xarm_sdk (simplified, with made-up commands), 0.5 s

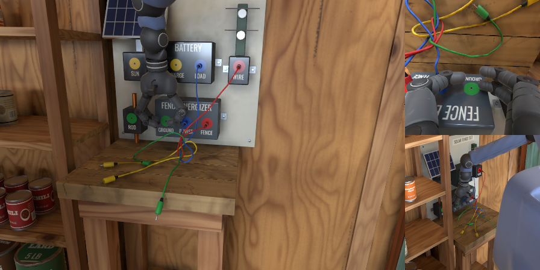R 836 70 865, 20 7 -98, -35 94 -1, 25, tips 0 -25 159, 15 22 160, -15 23 160. Camera 160 -465 1093, 83 48 -29, 50 -86 2
arm.set_servo_cartesian([836.1, 70.0, 864.7, -179.6, 12.2, -159.4])
arm.set_gripper_position(137)
arm.move_thumb(0.0, -24.6, 159.1)
arm.move_index(15.2, 22.5, 160.2)
arm.move_middle(-15.2, 22.6, 160.5)

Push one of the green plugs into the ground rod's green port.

arm.set_servo_cartesian([796.9, 63.5, 857.7, -180.9, 12.6, -190.0])
arm.set_gripper_position(158)
arm.move_thumb(0.0, -26.2, 159.1)
arm.move_index(15.2, 25.0, 160.2)
arm.move_middle(-15.2, 24.3, 160.4)
